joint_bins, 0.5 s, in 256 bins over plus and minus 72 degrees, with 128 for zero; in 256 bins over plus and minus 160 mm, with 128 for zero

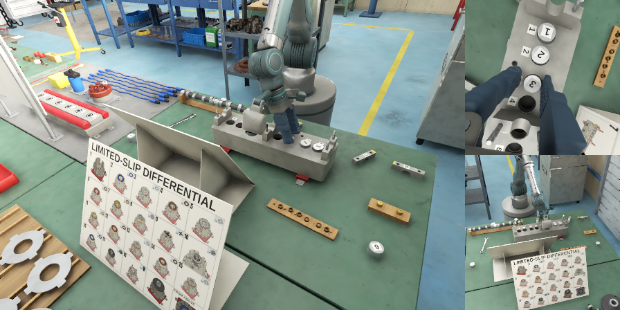R joints -10 19 117 30 44 77, 486 165 102, 0 35 -94, 100 1 1, 38. Torso joints 83. Base. Camera 1149 429 633, -61 -46 -64, -55 83 -7

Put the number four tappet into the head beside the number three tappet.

129 121 122 122 139 135 108 128 128 128 128
